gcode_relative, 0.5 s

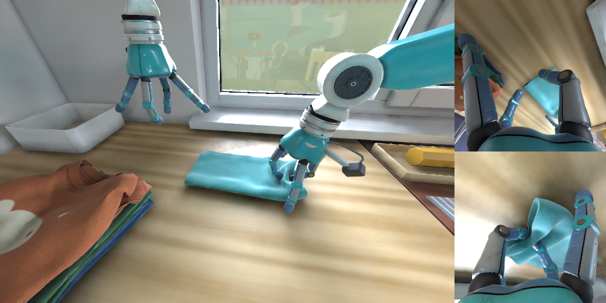R 432 -127 10, 3 22 -97, 20 95 22, 5, tips 0 -10 119, 85 0 117, 0 8 117, -85 0 117. L 500 140 134, 0 0 -100, 100 -4 0, 39, tips 0 26 123, 92 0 112, 0 -26 123, -95 0 110. Base. Head 0 35. Camera 165 0 268, 82 0 -58, 0 -100 0

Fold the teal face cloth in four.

T1 G91 G1 X0.8 Y4.0 Z0.5 A2.5 B-0.1 C-0.1 S0.0
T1 M100 (thumb) 0.0 2.4 -1.2
T1 M100 (index) -7.1 0.0 3.5
T1 M100 (middle) 0.0 -2.2 -1.3
T1 M100 (ring) 8.9 0.0 4.6
T2 G91 G1 X0.0 Y0.0 Z0.0 A0.0 B0.0 C0.0 S39.0
